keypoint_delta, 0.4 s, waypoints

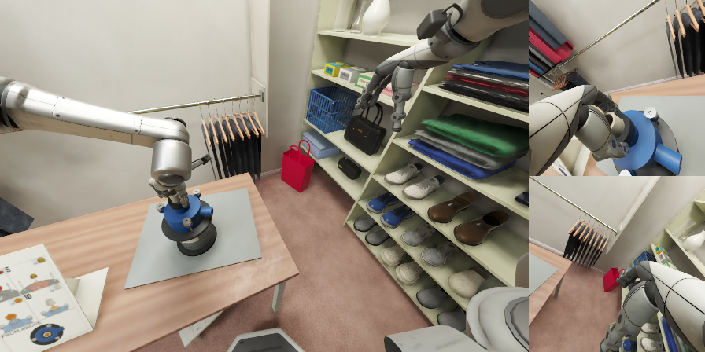R 261 172 399, 0 100 0, -13 0 99, 104, tips 9 -10 133, 25 112 135, 7 113 135, -11 113 131. L -278 441 368, 0 100 0, 83 0 -56, 51, tips 13 -18 134, 26 -84 135, 7 -86 135, -11 -46 61. Base. Camera 699, 0 68 73, 100 0 0

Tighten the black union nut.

R499500500 L499499496449500486554500518t501482497i498511498m500511498r500500500 B500500500
